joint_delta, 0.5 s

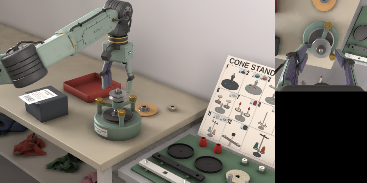R joints 104 109 -73 108 113 -100 -6, 528 -318 965, 0 0 -100, 25 -97 0, 72. Torso joints 592. Base. Camera -433 -1293 1571, 67 62 -42, 69 -73 2

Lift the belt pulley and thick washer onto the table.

R504483475522478523505476 B500500500
